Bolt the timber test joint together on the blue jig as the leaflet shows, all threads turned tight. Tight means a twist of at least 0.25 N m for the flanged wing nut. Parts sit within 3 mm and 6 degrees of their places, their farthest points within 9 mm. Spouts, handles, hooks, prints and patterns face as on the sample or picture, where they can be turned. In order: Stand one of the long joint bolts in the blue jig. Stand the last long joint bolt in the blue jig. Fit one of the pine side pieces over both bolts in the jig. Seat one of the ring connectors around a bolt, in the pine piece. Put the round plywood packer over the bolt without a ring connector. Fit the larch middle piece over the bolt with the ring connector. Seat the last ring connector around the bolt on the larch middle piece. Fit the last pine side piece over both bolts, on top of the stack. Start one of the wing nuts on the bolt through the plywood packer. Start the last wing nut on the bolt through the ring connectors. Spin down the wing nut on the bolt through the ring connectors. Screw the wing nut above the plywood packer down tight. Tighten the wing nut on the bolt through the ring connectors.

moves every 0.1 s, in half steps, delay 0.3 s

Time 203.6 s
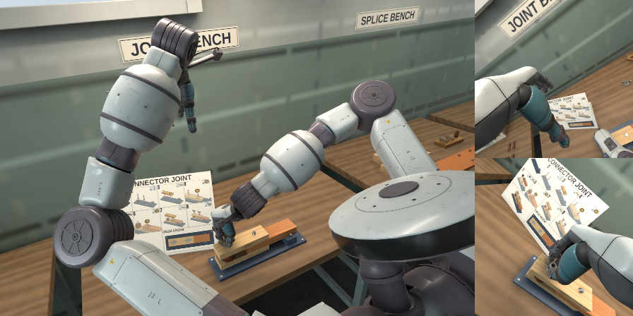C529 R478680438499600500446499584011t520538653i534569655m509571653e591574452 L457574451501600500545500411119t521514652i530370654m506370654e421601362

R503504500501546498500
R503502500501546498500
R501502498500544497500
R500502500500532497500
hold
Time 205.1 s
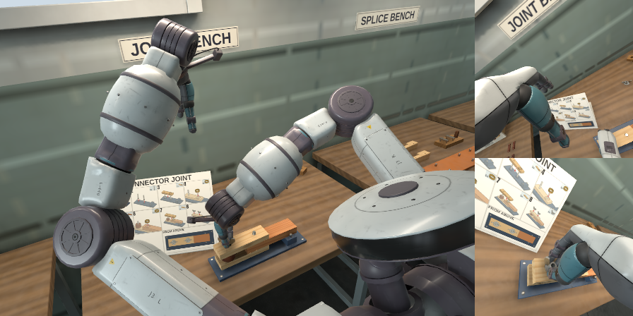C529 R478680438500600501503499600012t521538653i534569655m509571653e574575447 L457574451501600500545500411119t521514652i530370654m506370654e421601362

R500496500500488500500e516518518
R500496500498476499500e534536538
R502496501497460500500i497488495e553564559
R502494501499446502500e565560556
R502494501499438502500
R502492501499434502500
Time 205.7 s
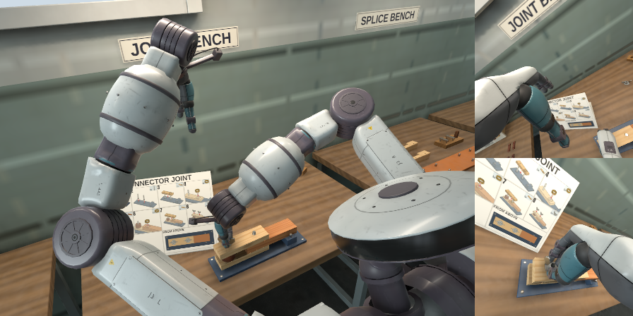C529 R478680438500600501495499600011t522538653i534570655m509570653e577579450 L457574451501600501545500411119t521514652i530370654m506370654e421601362

R501490498499432502500t501513497e578516525
R501488498499432502500e578514522
R500488500499432502500e572518520
R502488501497434500500e566526520
R502492501497446500500e551524516
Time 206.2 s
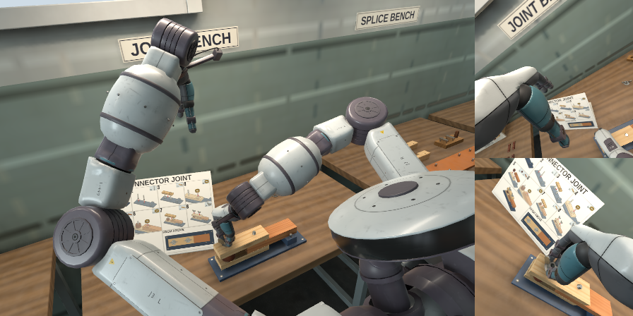C529 R478679438501600501445500583011t523538653i534570655m509570653e593589461 L457574451501600501545500411119t521514652i530370654m506370654e421601362

R500492500497462503500e536516509
R498494499497478503500
hold
hold
hold
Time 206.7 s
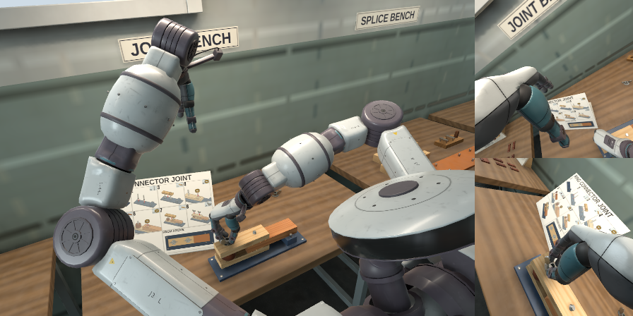C529 R479678438501600501412500547011t522538653i534570655m509570653e607594465 L457574451501600501545500411119t521514652i530370654m506370654e421601362

R500496500
hold
R499498502
hold
R497502500
R497506500
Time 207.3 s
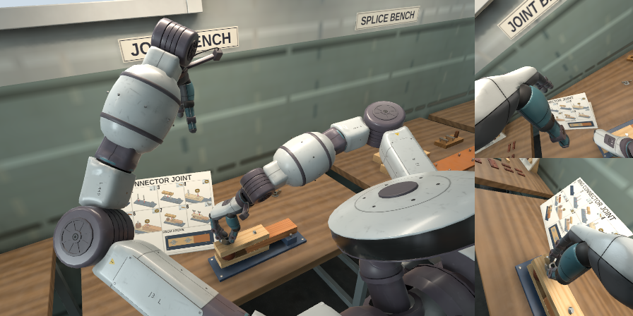C529 R478677438500600500410500543011t522538653i534570655m509570653e608594465 L457574451501600500545500411119t521514652i530370654m506370654e421601362

R500510500t501512496i498489496m500500501
R500514500t501509498i498491497m500502501
R500500500t501510497m500501500
hold
Ri498491497m500499500
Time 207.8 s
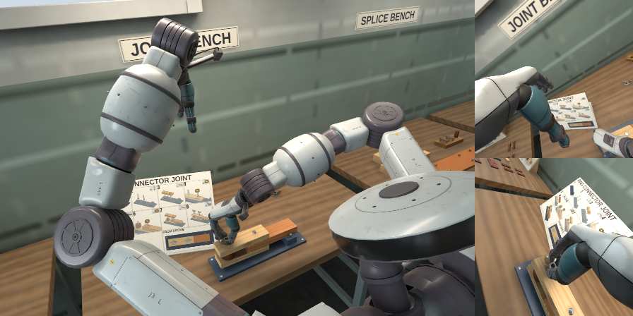C529 R478678438500600500410500543011t521538653i534569655m509570653e607595465 L457574451501600501545500411119t521514652i530370654m506370654e421601362

hold
hold
hold
R502500501500510500500t502509498
R502502501501526498500
R500502500501540498500
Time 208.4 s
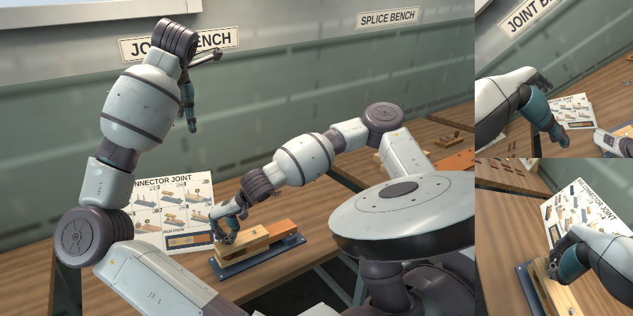C529 R478678438500600500410500543012t521538653i534569655m509571654e608595465 L457574451501600501545500411119t521514652i530370654m506370654e421601362

R500500500500546500500t503510498
R502500501500546500500t503511497i498490496m500498499
R503500500501546498500t503513497i498490496
R503502500501546498500m500497498
R502504501501546498500
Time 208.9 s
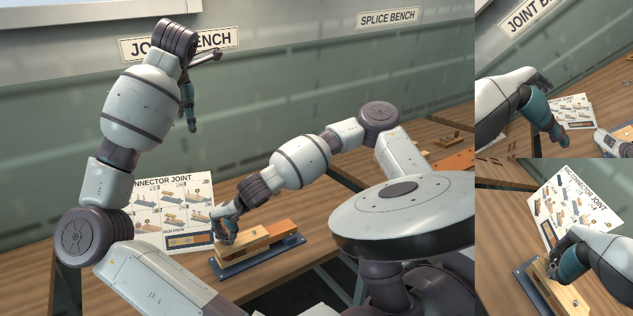C529 R478679439500600500423500564012t520538653i534569655m509571654e603594464 L457574451501600500545500411119t521514652i530370654m506370654e421601362

R502504501501546498500i497489496
R502504501501546498500
R503504500501546498500
R504504501501546498500
R503502503501546498500
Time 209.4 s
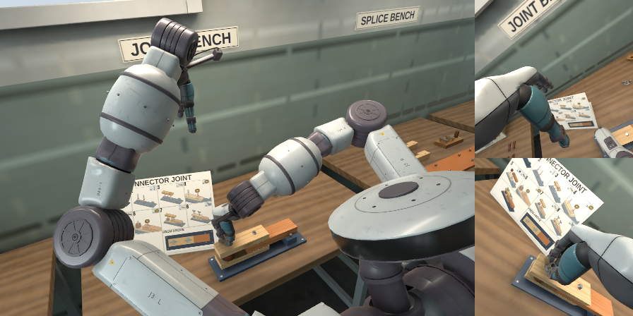C529 R478679439500600499455501589011t520538653i534569655m509571653e591591462 L457574451501600501545500411119t521514652i530370654m506370654e421601362

R503500500501546498500t504514496i498490496
R503502500501536498500
R502502501501518498500
hold
hold
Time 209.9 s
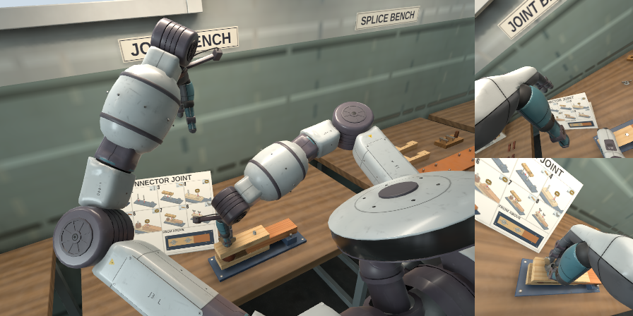C529 R479679439500600500495500600011t520538653i533569655m509571653e580591458 L457574451501600500545500411119t521514652i530370654m506370654e421601362

hold
R502498501500500500500
R502496501
R502496501
hold
hold
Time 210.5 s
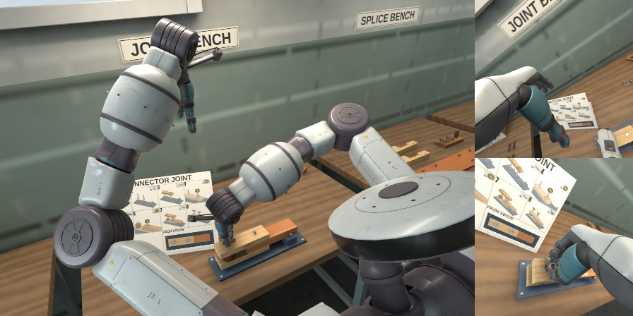C529 R479679439500600500503500600011t520538653i534569655m509570653e577591458 L457574451501600501545500411119t521514652i530370654m506370654e421601362

R502494501500486500500
R502494501500472500500
R502492501500454500500
R502490501499442502500e563498518
R502488501499434502500
R500486500500430503500i498488496m500500501
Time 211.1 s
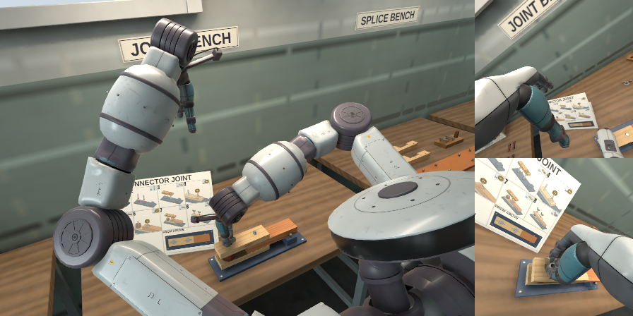C529 R479679439501600500491500600011t521538653i534569655m509570653e580592458 L457574451501600501545500411119t521514652i530370654m506370654e421601362

R500486500500430503500e579518523
R500486500499430504500e579520520
R500486500497432503500t502512497i497487495m499496498e573522518
R500492500499436502500t499506499i499498500e563528518
R500492500500448503500e551522513
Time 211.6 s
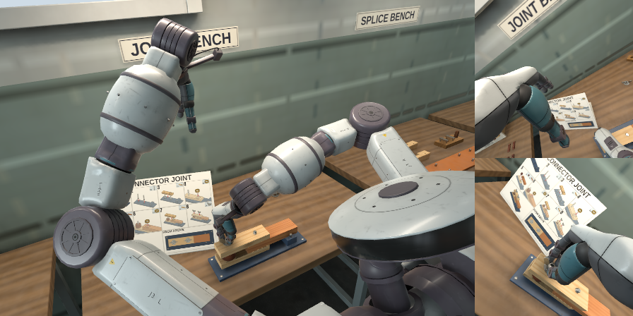C529 R479677439501600500438500579003t523543652i534566654m509570653e596594464 L457574451501600501545500411119t521514652i530370654m506370654e421601362

R500496500499462502500t500506498i500497499m500499500e536516509
R500496500499480502500t499494502i501502501m501504503
R499498502499492502500m501501503
Rt499494502m500499502
Rm500496500
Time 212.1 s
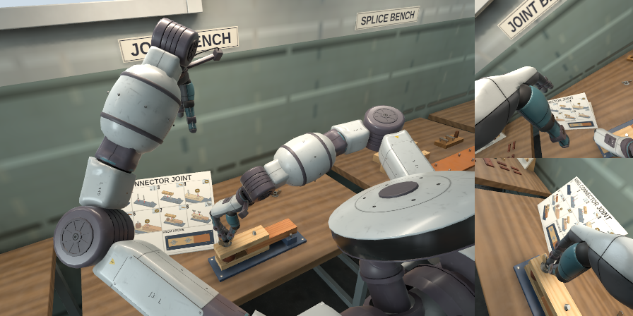C529 R479676439501600500410501544000t523549651i533562654m508566652e609598467 L457574451501600501545500411119t521514652i530370654m506370654e421601362

Rt500502500i500498500m500500499
R500494500t500506499i500497499m500499499
R500484500
R500478500t500506499i499498499
R500480500t500505498i499498499m500498499
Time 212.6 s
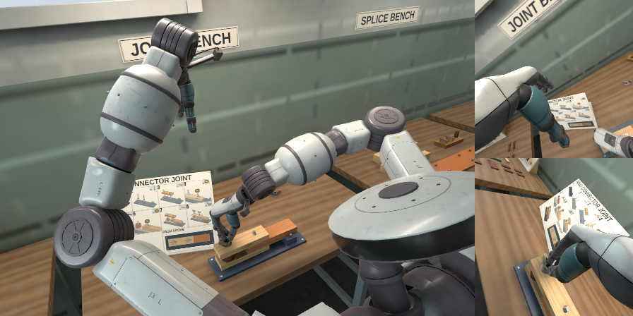C529 R479675439500600500410500543000t522544653i533564655m509566654e610599467 L457574451501600501545500411119t521514652i530370654m506370654e421601362

R500488500t500506498i499497499m500497499
R500494500t501507498i499496499
Rt501508498i499495498m499497499
hold
Rt500502499i500498499m500499500
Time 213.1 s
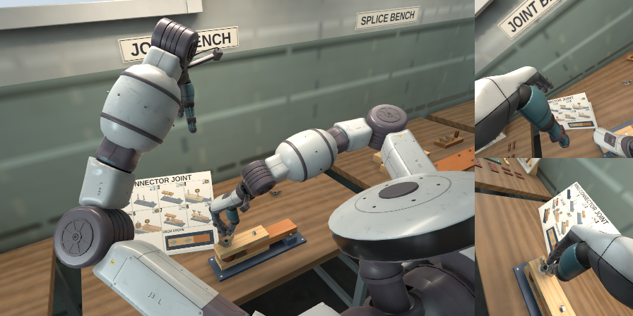C529 R479671439500600500410500543000t522550651i533562654m509564653e611598466 L457574451501600501545500411119t521514652i530370654m506370654e421601362

R503488505500504500500t500498500i500503500m501504501
R507470513500510500500t500486502i501511502m501514502
R520466539500518500500t500479502i501522502m501527502e526480493
R536478570500526500500t500476502i501531502m500521501e545486495
R548498593500530500500t500484500i499520499m500516500e554502500
R553514600500528500500e554514503
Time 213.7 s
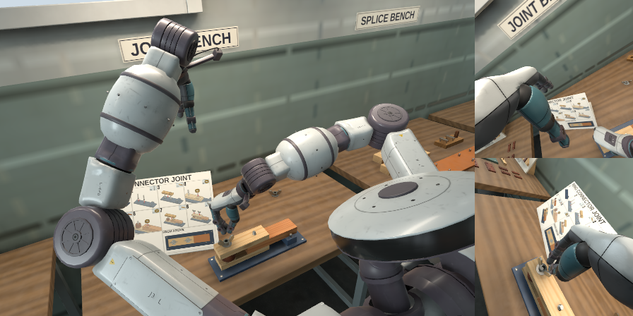C529 R480668440500600500411500546000t521547652i534566654m509568654e612596466 L457574451501600501545500411119t521514652i530370654m506370654e421601362

R552522601500526500500e552518503
R550524600500528500500e549520504
R550522597501528498500e540516502
R551522596501528498500e538514500
R550522597501528498500e533516501
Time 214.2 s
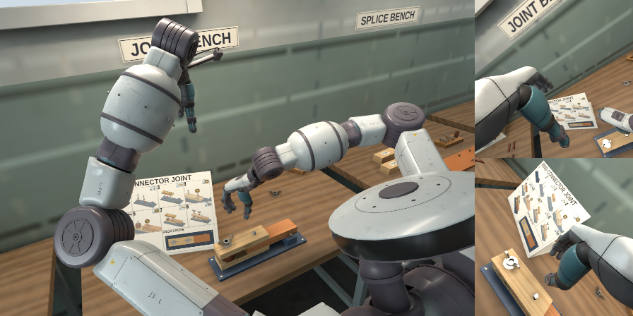C529 R491668462499600500424500565048t521523653i533593655m510592655e624597466 L457574451501600501545500411119t521514652i530370654m506370654e421601362

R550524597500528500500e530518501
R550524597500528500500e527518501
R551522599503528500500e524520502
R551524599503530500500e519520502
R550524597501528498500e514514501
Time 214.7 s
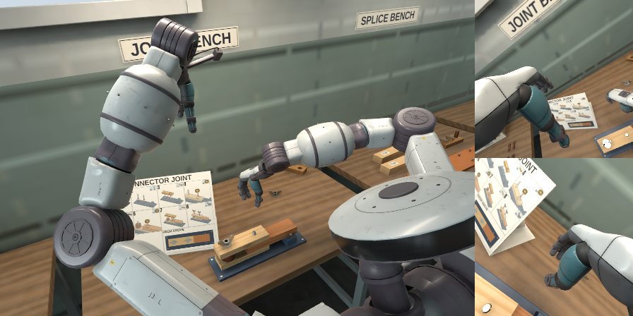C529 R504674487500600499443501582049t521523653i533593655m510593655e634602466 L457574451501600501545500411119t521514652i530370654m506370654e421601362

R550522597501528498500e512514502
R550522597501528498500e507518503
R550524597503528500500e505518504
R550526597503526500500e502516504
R548536590501526498500e495520506
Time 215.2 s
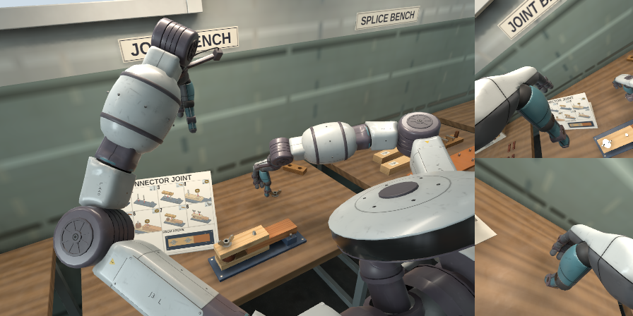C529 R517680512500600499465501594049t521523653i533593655m510593655e639606467 L457574451501600501545500411119t521514652i530370654m506370654e421601362

R544544585500528500500e488522508
R530548561502524501500
R516546534503518500500
R506534512
R500514503501504498500
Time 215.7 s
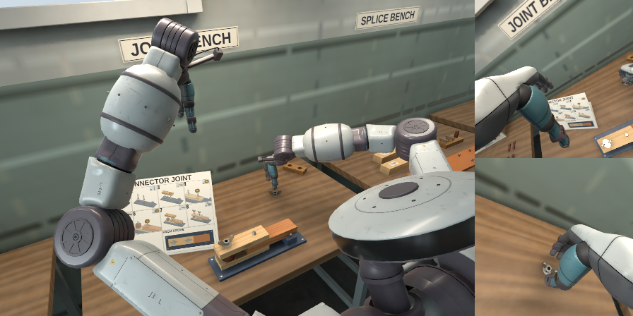C529 R529688536500600499489501599049t521523653i533593655m510593655e639612468 L457574451501600501545500411119t521514652i530370654m506370654e421601362

hold
hold
R499520494t500502500m499499500
R499538489t500505500i500496500m499495500
R499550492501498498500t500506500i500495500
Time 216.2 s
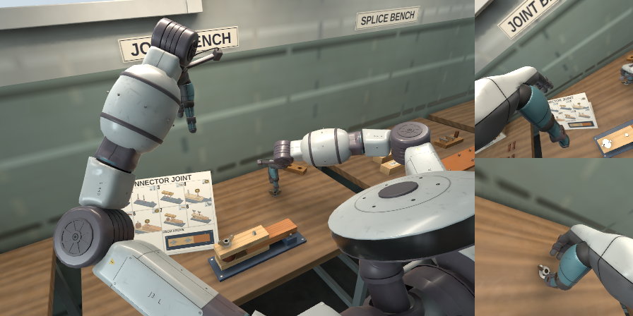C529 R532694541500600500498500600049t521523653i533593655m510593655e636615469 L457574451501600501545500411119t521514652i530370654m506370654e421601362

R500544497m500495500e497516503
R500528500t500501500i501500500m500499500e496506502
Rt500505499i500498500m500497499
R498498499t500501500i500498500m500499500
Rt500503499m500497499
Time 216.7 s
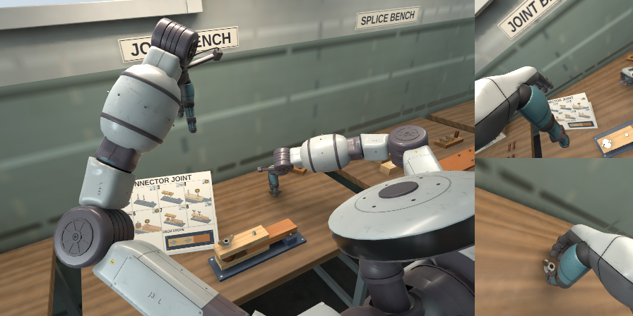C529 R532703540501600500497500600039t522528653i533588655m509588655e636619470 L457574451501600501545500411119t521514652i530370654m506370654e421601362

Rt500499500m501500500
Rm500501500
hold
R500502500t500499501
R501504498
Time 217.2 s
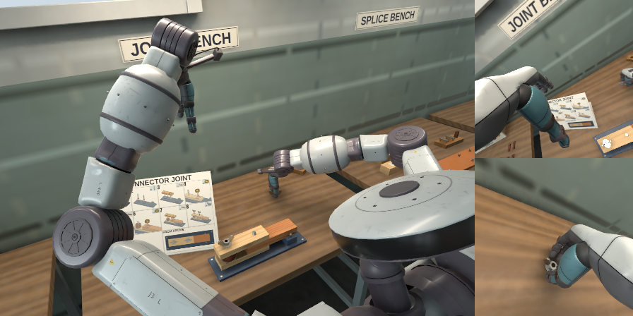C529 R531704540500600500497500600034t522531652i533586655m509585654e636619470 L457574451501600501545500411119t521514652i530370654m506370654e421601362

R500508500
R500510500
R500510500
R500500500
hold
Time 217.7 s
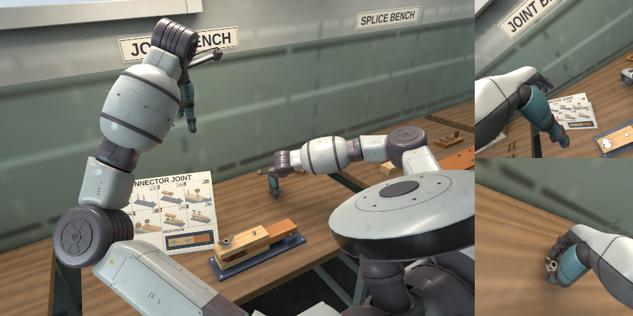C529 R532705540500600500497500600036t521530653i533586655m509586654e636619470 L457574451501600501545500411119t521514652i530370654m506370654e421601362

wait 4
Rt500502499i500499500m500499500
R500498500t500506500i500495500m500496500
hold
Ri500495500m500496500
Rt500504500i500495500m500496500
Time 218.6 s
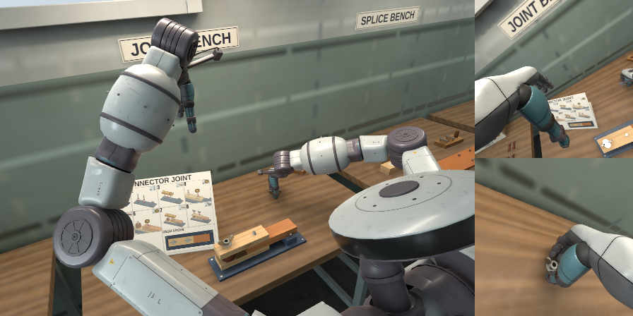C529 R531705540500600500497500600035t522530653i533586655m509586654e636619471 L457574451501600501545500411119t521514652i530370654m506370654e421601362

Rt500505500i500495500m500496500
Rt500505500i500495500m500496500
Rt500505500i500495500m500496500
Rt499500500i500495500m500501500
Ri500495500
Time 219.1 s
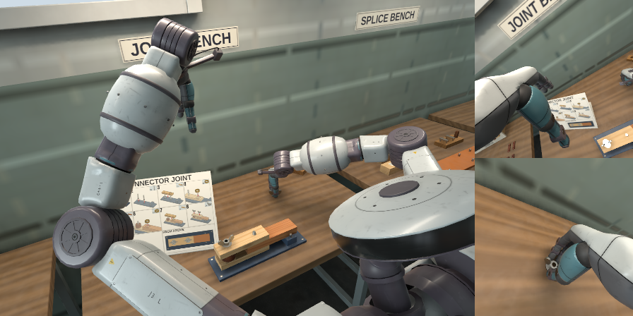C529 R532705540500600500497500600021t522538653i533578655m509580654e636619470 L457574451501600501545500411119t521514652i530370654m506370654e421601362

Rt500504499i500499500m500498500
Rt501510498i500498499m500496499
hold
Rt501509498
Rt501509498i499496499m500494498
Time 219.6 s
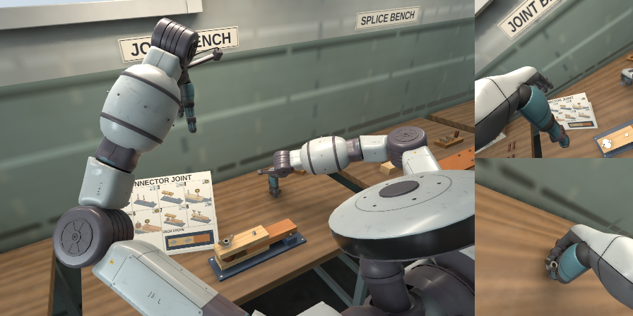C529 R531705540500600500497500600017t521539654i534573655m509579654e636619470 L457574451501600501545500411119t521514652i530370654m506370654e421601362

R500498500t501510497
R500480497500498500500i499496498
R498460490499494502500t502510497m500493497
R489444466499486502500i499495498
R481440438500478500500e526464487
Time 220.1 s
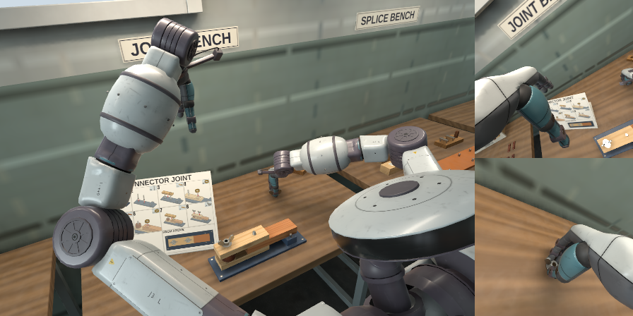C529 R532705540500600500497500600014t521541653i534573655m509580655e636619470 L457574451501600501545500411119t521514652i530370654m506370654e421601362

R472444418500474500500t502510497m499492496
R469456408500476500500t502512496i499494498m499491496
R469468402499478502500t502513496
R469470402497476500500m500491496e509476492
R469470402498476499500e503474493
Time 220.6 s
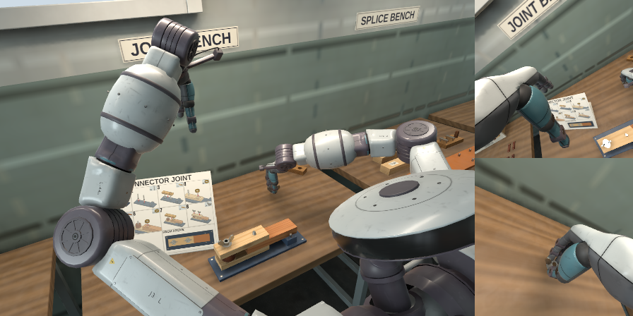C529 R528692529500600501483499599014t522542653i534573654m509580655e641613468 L457574451501600500545500411119t521514652i530370654m506370654e421601362

R467468401498476499500i498494498e502478494
R466470400497474500500e499480494
R466468403497474500500e497478495
R466470403497476500500e493480497
R469470402499476502500e488478496
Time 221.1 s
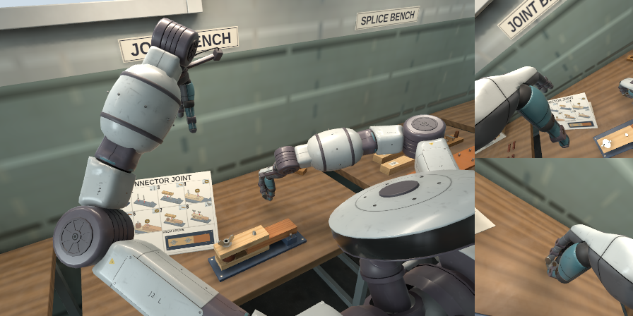C529 R520684503500600501463499593013t522542653i534573654m509580655e643608466 L457574451501600500545500411119t521514652i530370654m506370654e421601362

R469470402499476502500
R469468402498474499500
R467470401498476499500e474474497
R466474403497476500500e471476497
R467486404499474502500e472484500
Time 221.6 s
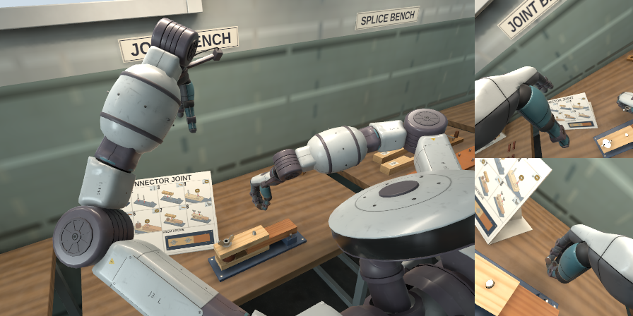C529 R512676478499600501444499583013t522542653i533573654m509580655e641602465 L457574451501600500545500411119t521514652i530370654m506370654e421601362

R471504412497472500500e473496504
R481522441497478500500e479508506
R490534474497488500500t503512497m499490496e488518508
R498526496
Rt502508498i499496499m500492496
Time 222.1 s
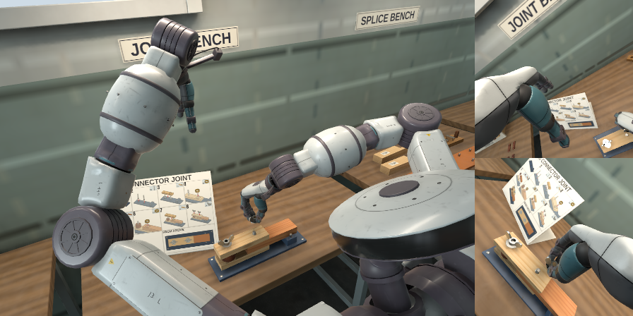C529 R504672453500600500426499567013t522542653i533573654m509580655e634597465 L457574451501600501545500411119t521514652i530370654m506370654e421601362

Rt502509498i500495499
Rt502508498
Ri499496499
hold
R500502500
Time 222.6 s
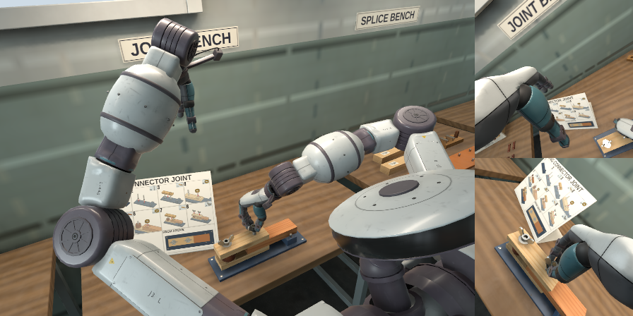C529 R503677450500600499423500563014t522542653i533573654m509579655e633600466 L457574451501600500545500411119t521514652i530370654m506370654e421601362

R501504498t501510497m500494498
R503508497i500496499m500497500
R504508495t499508498
R503508497
R501510498i499496498m500495498
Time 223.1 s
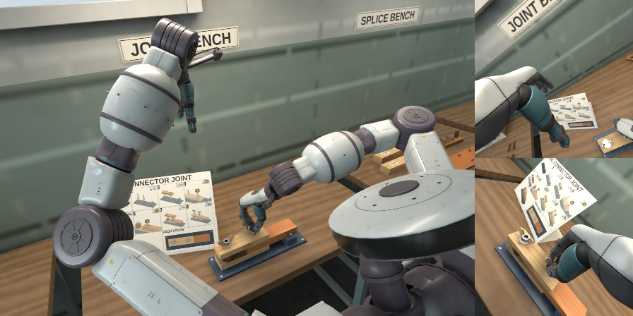C529 R503677450500600499423500563011t524543653i533573654m509576653e633600466 L457574451501600501545500411119t521514652i530370654m506370654e421601362

R500512500
R500512500
R500498500t500510497i499495499m499495498
hold
Ri500496499
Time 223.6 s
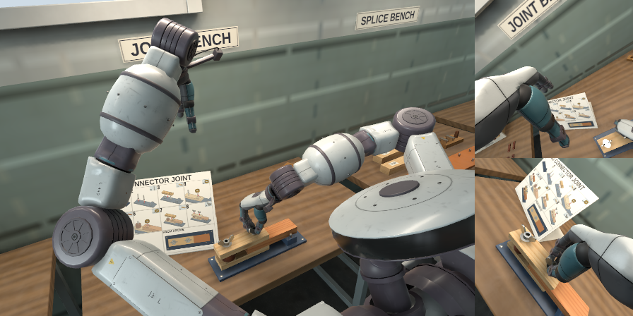C529 R503679449499600499423500563010t523543653i533572654m509577654e633601467 L457574451501600501545500411119t521514652i530370654m506370654e421601362

Rt499509497
hold
hold
R500490500503500500500t499511497i499496499m500494498
R500484500t499512497m500493498
Rt499508498i499498499m500495498
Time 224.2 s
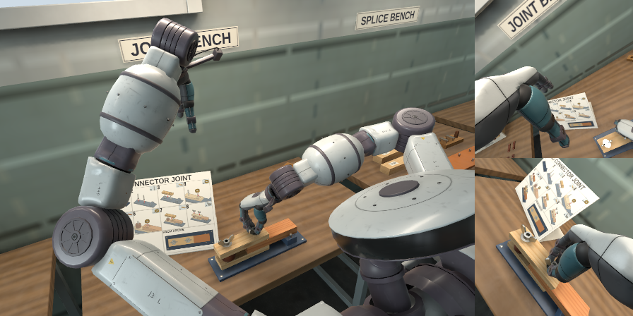C529 R503679449500600499423500564010t523544653i534571654m508577654e633602467 L457574451501600501545500411119t521514652i530370654m506370654e421601362

hold
hold
R500500500
R500500500501500498500
R500502497505500497500
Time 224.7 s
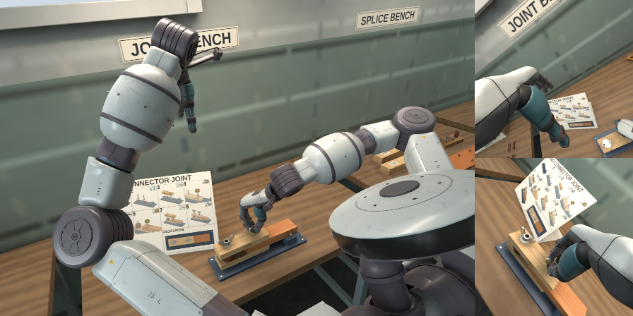C529 R503677449500600500423500564010t522544653i533571654m509577654e633601466 L457574451501600501545500411119t521514652i530370654m506370654e421601362

R498506496507500495500
R498508496505500497500
R498510499
R500512500
R502498501t499508497m500494498
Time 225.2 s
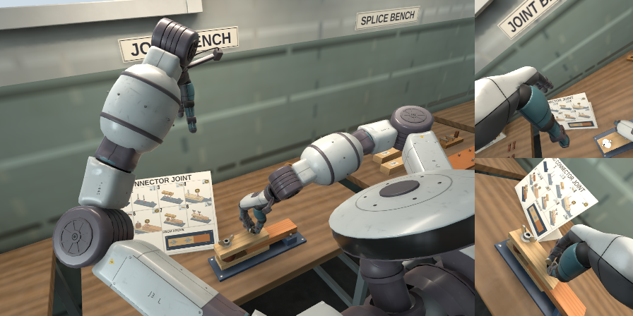C529 R503678449502600503423499563010t522544653i533571654m509577654e631600466 L457574451501600501545500411119t521514652i530370654m506370654e421601362

Rt499509497
hold
hold
hold
hold
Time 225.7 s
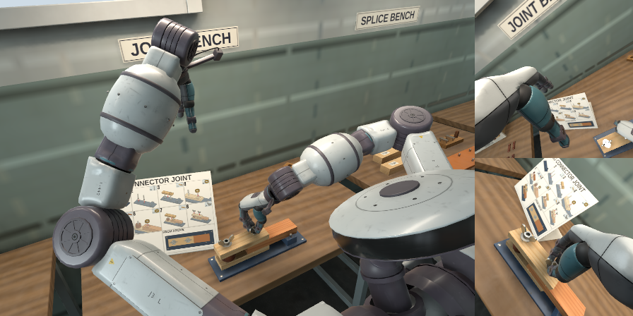C529 R503678449502600504423499564010t522544653i533571654m509577654e630600467 L457574451501600501545500411119t521514652i530370654m506370654e421601362

R500494500t499507498i500498500
R500488500
R500488500
hold
hold
hold
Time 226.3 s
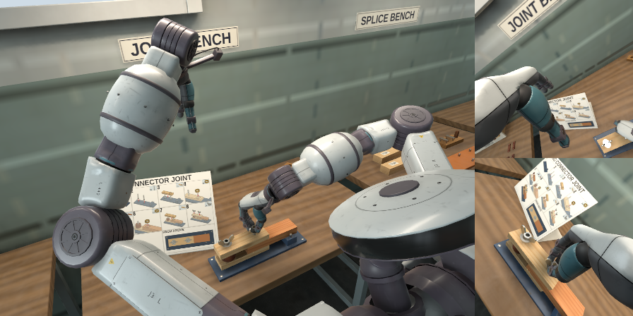C529 R503677449502600504423499564010t522543653i534571654m509577654e630600466 L457574451501600501545500411119t521514652i530370654m506370654e421601362

R500502500
R501504498
R503508497
R501510498
R500510500
R500510500
R500500500t499508498
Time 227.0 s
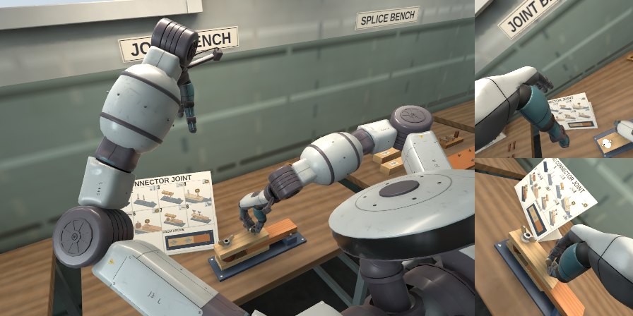C529 R503677449502600504423499564010t522543653i534571654m509577654e630600466 L457574451501600501545500411119t521514652i530370654m506370654e421601362

Rt499509497m500493497
hold
Ri499498499
hold
hold
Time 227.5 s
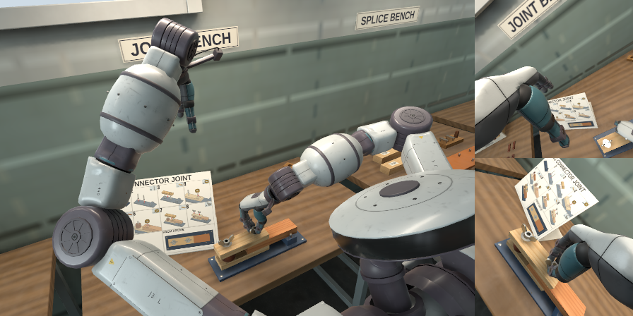C529 R503678449502600504423499564010t522543653i534570654m509577654e630601467 L457574451501600501545500411119t521514652i530370654m506370654e421601362

hold
R500500500500512500500t499508498
R498502499501530498500
R497502500501542498500
R496504499501546498500t499510498
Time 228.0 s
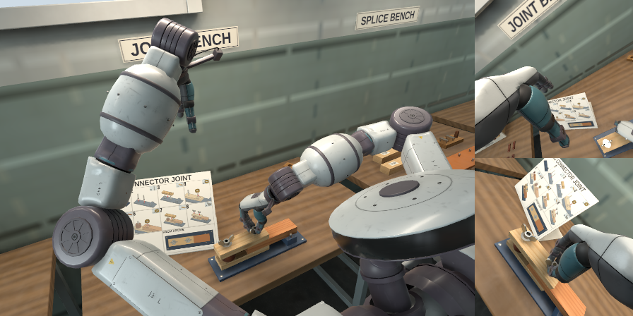C529 R503678449502600504423499564010t522543653i533570654m509577654e630601467 L457574451501600501545500411119t521514652i530370654m506370654e421601362

R497504500500548500500t500511497
R499502502501548498500t500513496i500498499m499492497
R499502502501546498500
R497502500501546498500
R499504502501546498500
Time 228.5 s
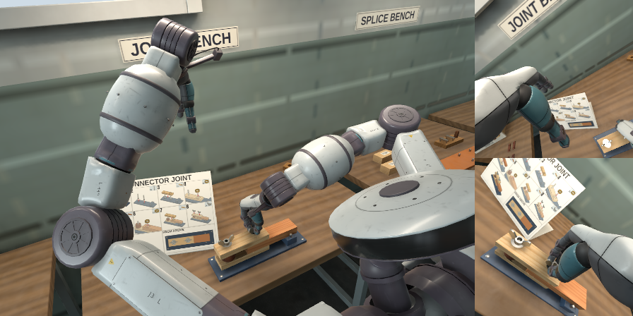C529 R503679449503600503448499586010t521543653i533570654m509577654e620598467 L457574451501600501545500411119t521514652i530370654m506370654e421601362

R499502502500546497500
R499502502500546497500
R499504502501546498500
R499502502501548498500
R500502500501546498500
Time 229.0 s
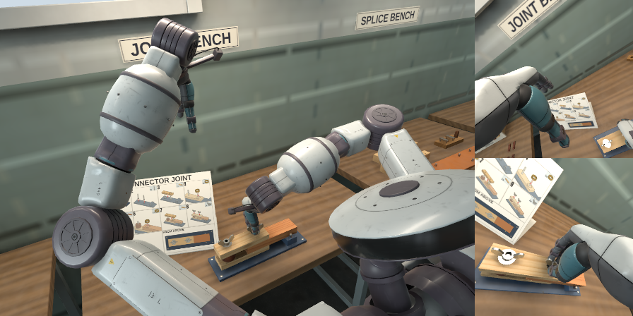C529 R503679449504600501487499599009t521544653i533570653m509577654e607597466 L457574451501600501545500411119t521514652i530370654m506370654e421601362

R499502502501534498500
hold
R500502500498504499500
hold
hold
